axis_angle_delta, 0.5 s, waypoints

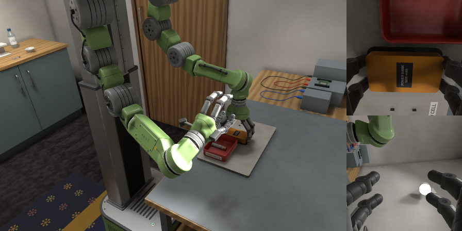R 507 -90 310, 15 96 24, -5 -24 97, 66, tips 19 -41 146, 18 41 147, -18 40 147, -18 -41 147. L 461 150 35, 1 0 -100, -100 0 -1, 95, tips 19 56 147, 18 -56 147, -18 -55 147, -18 56 147. Base. Camera 809 -791 750, -50 69 -53, 83 55 -6

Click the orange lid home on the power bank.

right position: -0.1 0.0 0.0; rotation: 0.23 0.97 0.08 0.5; gripper: 6.5; thumb: 0.0 0.0 0.0; index: 0.0 0.0 0.0; middle: 0.0 0.0 0.0; ring: 0.0 0.0 0.0
left position: -0.1 0.0 -1.5; rotation: -0.06 0.72 0.69 0.7; gripper: 8.0; thumb: -0.1 -5.7 -1.5; index: 0.1 7.9 -3.3; middle: 0.1 7.9 -3.4; ring: 0.1 -7.9 -3.2
base: 0.0 0.0 0.0
